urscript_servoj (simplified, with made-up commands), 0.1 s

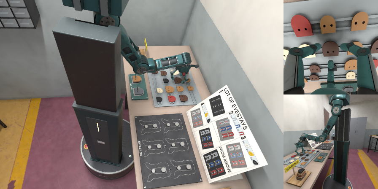R joints 68 24 78 31 -77 128, 308 -423 35, 0 0 -100, -96 28 0, 61, tips 0 -39 152, 33 19 152, -34 19 153. Torso joints 776. Base. Camera -618 -240 979, 60 4 -80, 19 -98 10
servoj([1.1934, 0.4185, 1.3639, 0.5459, -1.3426, 2.2313])
rq_move(150)
set_thumb([0.000, -0.039, 0.152])
set_index([0.033, 0.019, 0.152])
set_middle([-0.034, 0.019, 0.153])
set_torso([0.776])
set_base([0.000, 0.000, 0.0000])

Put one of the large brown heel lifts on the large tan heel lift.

servoj([1.1917, 0.4164, 1.3574, 0.5462, -1.3335, 2.2268])
rq_move(151)
set_index([0.032, 0.019, 0.152])
set_middle([-0.033, 0.019, 0.153])
set_base([0.000, 0.000, 0.0001])
